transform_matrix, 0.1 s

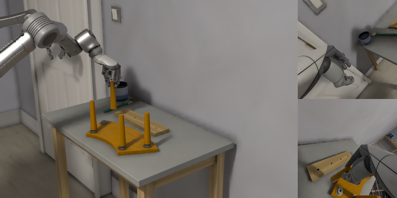R 715 -12 185, 2 0 -100, 73 -69 1, 5, tips 16 36 134, 17 66 135, 7 48 68, -11 47 60. L 544 470 225, 0 0 -100, -100 0 0, 30, tips 15 -27 135, 25 -73 136, 6 -74 135, -11 -74 131. Base. Camera 236 -1733 745, 33 88 -34, 93 -36 -2
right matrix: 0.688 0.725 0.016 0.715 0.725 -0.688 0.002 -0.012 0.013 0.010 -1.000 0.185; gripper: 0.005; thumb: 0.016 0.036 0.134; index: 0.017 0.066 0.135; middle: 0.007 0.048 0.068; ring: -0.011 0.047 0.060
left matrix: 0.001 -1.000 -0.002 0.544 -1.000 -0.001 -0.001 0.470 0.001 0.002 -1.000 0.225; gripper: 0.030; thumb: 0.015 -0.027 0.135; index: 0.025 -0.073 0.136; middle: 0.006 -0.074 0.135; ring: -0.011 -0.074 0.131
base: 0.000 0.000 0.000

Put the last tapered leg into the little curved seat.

right matrix: 0.690 0.724 0.005 0.676 0.724 -0.690 0.000 -0.038 0.003 0.004 -1.000 0.181; gripper: 0.000; thumb: 0.018 0.055 0.127; index: 0.020 0.047 0.128; ring: -0.011 0.046 0.060
left matrix: 0.001 -1.000 -0.002 0.544 -1.000 -0.001 0.000 0.470 0.000 0.002 -1.000 0.225; index: 0.025 -0.073 0.135
